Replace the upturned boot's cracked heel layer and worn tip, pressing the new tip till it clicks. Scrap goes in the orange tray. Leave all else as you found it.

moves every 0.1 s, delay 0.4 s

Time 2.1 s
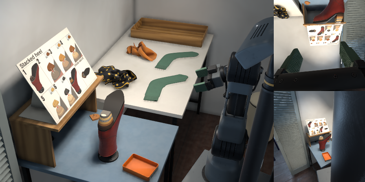C532 R567683572413543525478511403094e585622489

hold
B500500502
B499500507
B499500514
B498500521
B498500528
B497500534
R499500500 B496500540
B496500546
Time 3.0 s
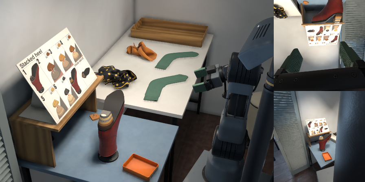C532 R565683571413543523480511403094e585622489

B496500551
B495500557
B494500561
B494500566
B494500570
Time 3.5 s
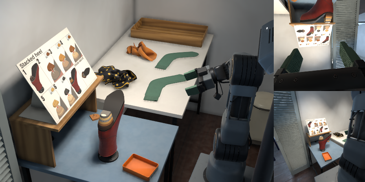C532 R554683564410543509495511401094e586622486

B494499574
R500500499 B493499577
B493499578
B493499582
B493499584
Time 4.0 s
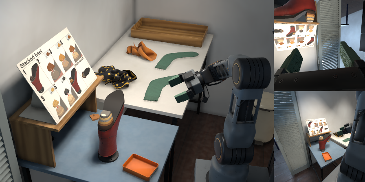C532 R538683549411543487520511403094e589622482

B492499583
B492499584
B493499584
B493499583
B493499582
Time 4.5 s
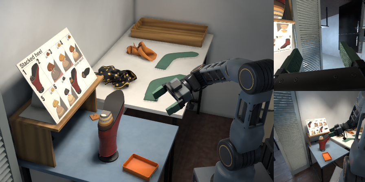C532 R525683526419543460548511413094e594623477

B493499579
B493499577
B494499573
B494499570
B494499566
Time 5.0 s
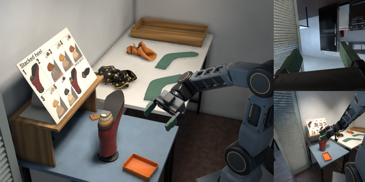C532 R519683499435543437573511433094e600623474

B495499562
B495499556
R499500500 B495499551
B496499545
B497500539
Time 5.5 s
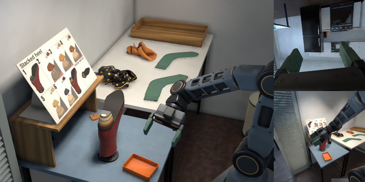C532 R521683476455543422589511455094e606623473

B498500534
B498500528
B498500522
R500500501 B499500515
B500500507
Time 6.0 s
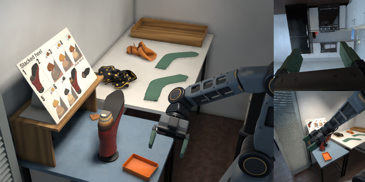C532 R526683461469543415595511471094e610622474

hold
hold
hold
B501500498
B505500493
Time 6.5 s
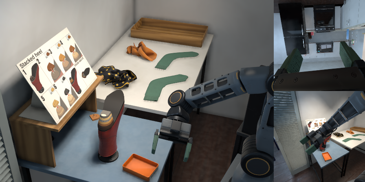C532 R528683456474543414597511477094e611622474

B512500486
B518500479
B524499473
B529499466
R499500500 B534499460
B540499454
